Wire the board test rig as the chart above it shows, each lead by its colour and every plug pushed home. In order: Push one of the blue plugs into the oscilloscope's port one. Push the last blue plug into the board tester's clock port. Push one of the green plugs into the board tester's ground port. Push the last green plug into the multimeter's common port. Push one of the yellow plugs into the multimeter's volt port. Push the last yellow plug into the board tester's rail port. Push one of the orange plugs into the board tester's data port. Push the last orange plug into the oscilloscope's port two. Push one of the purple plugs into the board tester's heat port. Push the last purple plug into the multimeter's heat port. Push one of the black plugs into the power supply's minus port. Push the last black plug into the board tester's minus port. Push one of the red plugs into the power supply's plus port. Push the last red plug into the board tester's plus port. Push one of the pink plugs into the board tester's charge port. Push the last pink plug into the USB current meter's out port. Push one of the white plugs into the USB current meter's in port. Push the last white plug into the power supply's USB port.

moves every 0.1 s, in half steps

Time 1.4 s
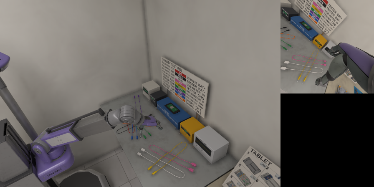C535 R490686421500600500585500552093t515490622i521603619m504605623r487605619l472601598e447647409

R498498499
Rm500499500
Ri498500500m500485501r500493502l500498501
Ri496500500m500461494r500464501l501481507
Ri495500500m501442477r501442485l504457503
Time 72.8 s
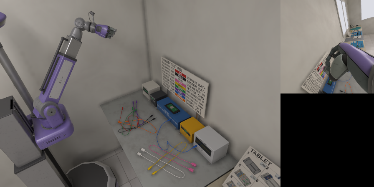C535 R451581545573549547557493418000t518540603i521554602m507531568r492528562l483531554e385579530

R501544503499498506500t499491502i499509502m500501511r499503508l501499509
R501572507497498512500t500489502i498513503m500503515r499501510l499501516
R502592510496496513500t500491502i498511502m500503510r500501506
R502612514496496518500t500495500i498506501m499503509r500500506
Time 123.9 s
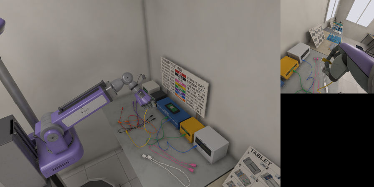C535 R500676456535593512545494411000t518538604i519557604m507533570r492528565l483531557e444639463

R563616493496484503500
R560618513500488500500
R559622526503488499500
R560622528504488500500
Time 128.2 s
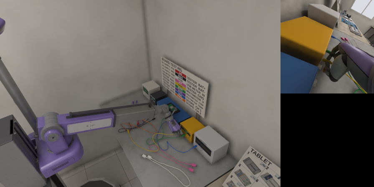C535 R545769486527596510536500407000t516538604i519558605m507533570r492528565l483531557e497714495

R516498508501506498500
R516500508500506500500
R514500507
Rt505518484i504482488
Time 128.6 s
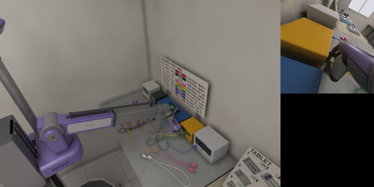C535 R547768487528596509532499405000t514540601i519559605m507533570r492528565l483531557e499714496

hold
hold
Rt506517487i505480486
Rt503508501i505481483
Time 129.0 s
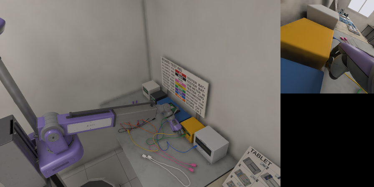C535 R547769486528596509532499405000t518553589i519554603m507533570r492528565l483531557e500714496

Rt502503505
R497500505t501499507i503488489m500500503r499501502l500500502
R496500505t499488511i500499497m500501510r500499505l500501509
R492500503t498480514i499509501m500501513r499501509l500500510
R491500500i499509501m500503513l499502511
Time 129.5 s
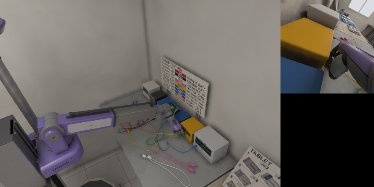C535 R547769487528596509532500405000t518547594i519558604m507533578r492528571l483531563e499714496

R494500499r500501504
Rt499489506m499503504r500501503l500502505
Rt501495502m499501502r500501502
Rt501498500
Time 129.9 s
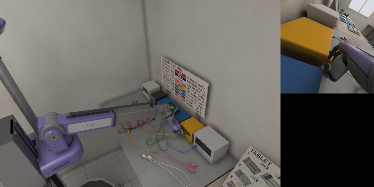C535 R546769487527596509532499405004t517531605i518564605m506536586r492530577l482532570e499714496

Rm500500501r500501501
hold
hold
R499498497
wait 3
R495478497
R489456495500498500500
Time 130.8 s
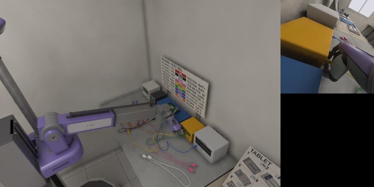C535 R546768487527596509532499405004t518531604i518564605m506536587r492531578l482533570e499714496

R476438491500490500500
R461438484500476500500
R442452477500458500500
R430468471502444501500
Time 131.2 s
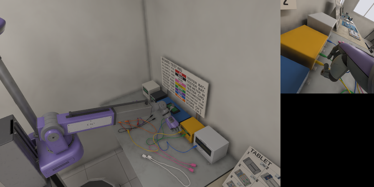C535 R539757484526596513546499411004t518531604i518564605m506536587r492531578l482533570e489704490

R425480471502440501500
R433482473501444498500
R446484479501454498500
R458488482500466500500
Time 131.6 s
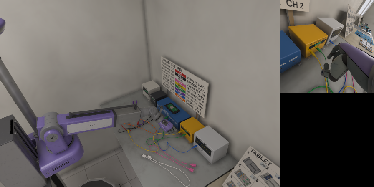C535 R526754480520596521575499434004t518531604i518564605m506536587r492531578l482533570e471700475

R476494491500480500500
R489498495
hold
hold
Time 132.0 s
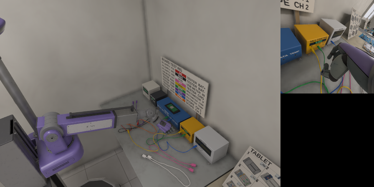C535 R523753479518596523581499441004t518531604i518564605m506536587r492531578l482533570e468699471

hold
hold
hold
R500500500
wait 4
B499506500
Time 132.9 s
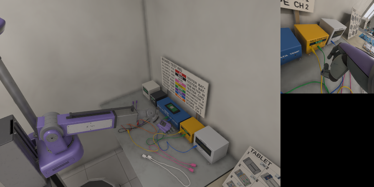C535 R523753479518596523581499441004t518531604i518564605m506536587r492531578l482533570e468700471

B499517500
B498530500
R496496503500500500500 B496541500
B495551500
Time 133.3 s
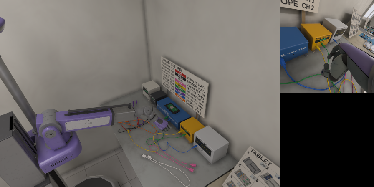C535 R517754488517596523581500441004t518531604i518564605m506536587r492531578l482533570e461699480

B495558500
B495563500
B494567500
B494566500
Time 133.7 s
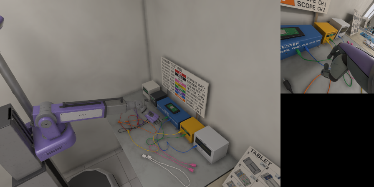C535 R501753509517596523581500441004t518531604i518564605m506536587r492531578l482533570e446699501

B495563500
B495559500
B496551501
B496540501
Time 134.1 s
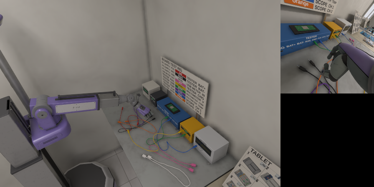C535 R486753529518596523581499441004t518531604i518564605m506536587r492531578l482533570e431699521

B497530500
B498517500
hold
hold
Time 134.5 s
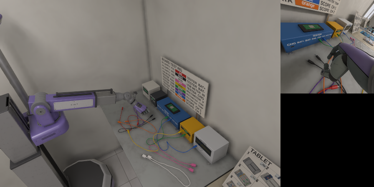C535 R481753536517596523581499441004t518531604i518564605m506536587r492531578l482533570e426699527

hold
hold
R485500486500490500500
R469502467500476500500
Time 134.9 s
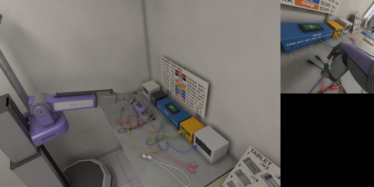C535 R481753535517596523582500442004t518531604i518564605m506536587r492531578l482533570e425699526

R451504450500462500500
R442506441502454501500
R432508430502446501500
R423510419502440501500
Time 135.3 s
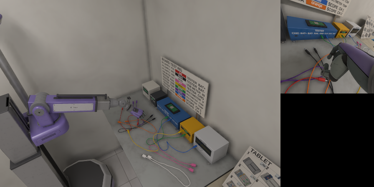C535 R470755524509596528595500469004t518531604i518564605m506536587r492531578l482533570e415700509

R422508416500436500500
R427508416500436500500
R433508417500434500500
R440512421502436501500
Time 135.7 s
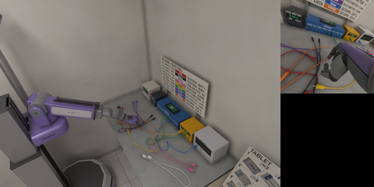C535 R455757508497596528599500510004t518531604i518564605m506536587r492531578l482533570e406701486

R446524437502448501500
R452538457502464501500
R463544480
R474542494499492502500
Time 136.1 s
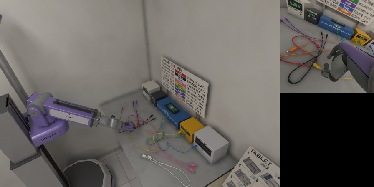C535 R445763499490596527593499536004t518531604i518564605m506536587r492531578l482533570e403706473

R485526499499498502500
hold
hold
hold
R500500500
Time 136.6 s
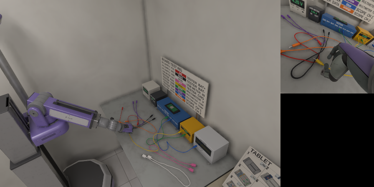C535 R444767499489596527593500537004t518531604i518564605m506536587r492531578l482533570e402708473

hold
hold
R499500502
hold
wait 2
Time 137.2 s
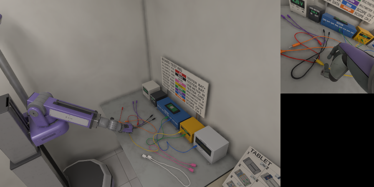C535 R443767499489596527593500537004t518531604i518564605m506536587r492531578l482533570e402709473

R499514511512496503500t500499500i500502500
R496528522521492508500
R495538524521490508500
R496538518514492507500
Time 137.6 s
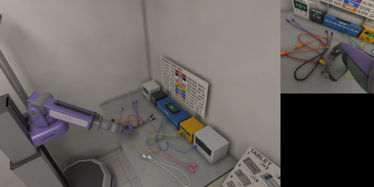C535 R443771503485592535591500540005t518530604i518566605m506536587r492531578l482533570e405714472

R496532509509496504500
R498524504i499500500
R498514499
hold
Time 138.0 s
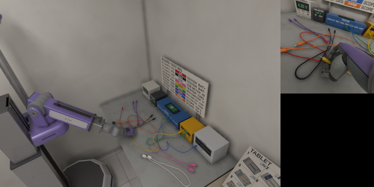C535 R442777504482590539591500542005t518530604i518566605m506536587r492531578l482533570e406720471

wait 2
R500498500t499503500i500497500
Rt500505500i501496500
Ri501496500
R500498500t500503500i501495499
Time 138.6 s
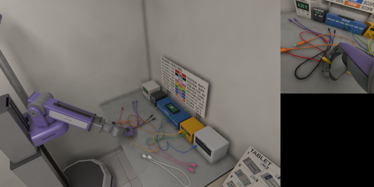C535 R442776504482590539591500542000t518534604i519562605m506536587r492531578l482533570e406720471

Ri500495499
Rt500501500i500495499
Rt500501498i500497498m500500499
Rt501510493i502490493m500499496r500499496l501499497
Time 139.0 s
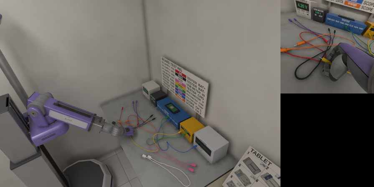C535 R442776504482590539591500542000t517535604i519558604m506536587r492531578l482533570e406720471

Rt503518488i504484488m500498496
Rt503518489i504484488m500498496r500499496l502499496
Rt503520488i504483488m500498496r500499496l502500496
Rt503521486m500498496r500499496l502500496
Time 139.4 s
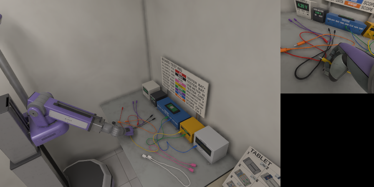C535 R442776504482590539591500542000t518536604i520556602m506534582r492530574l483531566e406720471

Rm500499496r500499496l501499496
R502488496t503521485m501499496r500499496l501499496
R505466489m501499496r500499496l501499496
R509440482i504483488m500499496r500499496
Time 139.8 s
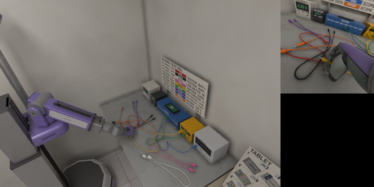C535 R443774503482591539591500542000t518537604i519556602m507532577r492529569l484530561e406718471

R509418476t503521484m500499496r500499496l500500498
R527416484498512499500
R555434506496534498500m500500497r499500497l500501499
R581462530492554498500
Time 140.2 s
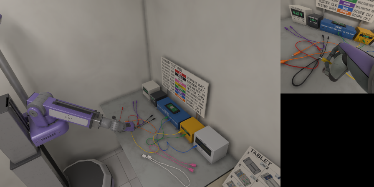C535 R448759501486591539594500534000t518537604i519556603m507532573r492528566l483530558e407705471

R596484546489566499500
R598496554489570499500i504483488m500501498r500501498l501500499
R597500557490570497500
R593500556490568497500
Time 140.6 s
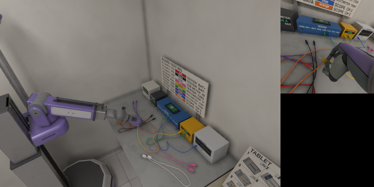C535 R467758510501594535599502490000t518537604i519556603m507533570r492529565l483531557e415703489

R595500556489570499500
R600500559489572499500
R605502559490574502500
R607500560490574502500
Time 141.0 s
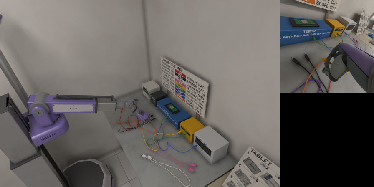C535 R486758520514596525584502446000t517537604i519556603m507533570r492529564l483531556e431703513

R607500560491574505500
R599506556491568505500
R580528545494550504500
R561546534496530503500t503521483i504483489r500500498
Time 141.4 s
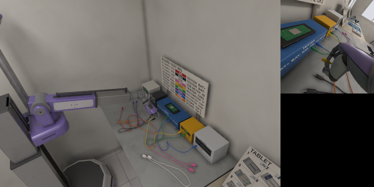C535 R506760531520597513553500415000t517537604i519556603m507533570r492529564l483531556e455705536

R539550521
R523540511
R509524504500500500500
hold
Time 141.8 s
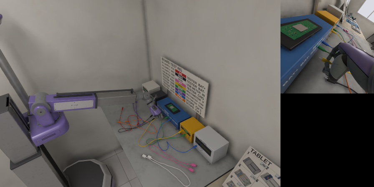C535 R511769534519597511549500413000t517537605i519556603m507533570r492529564l483531556e463713541

hold
hold
hold
Rt504521481
R499496497
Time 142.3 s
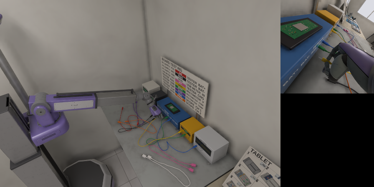C535 R511769534519597511549500413000t517537605i519556603m507533570r492529564l483531556e463713541

R497494496
hold
hold
hold
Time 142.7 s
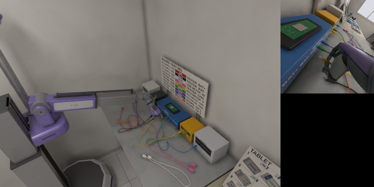C535 R511768533519597511549500413000t519538605i519556604m507533570r492529564l483531556e463713541

R505500503501502498500
R513502506503502495500
R518502509503502495500
R518500509503502495500
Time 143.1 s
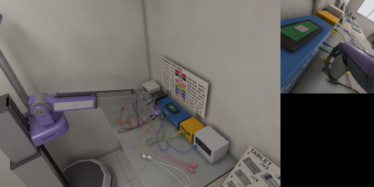C535 R513769534522597512548500412000t519538605i519556604m507533570r492529564l483531556e464714542

R518500509
R514498507
R511498505
R507496503
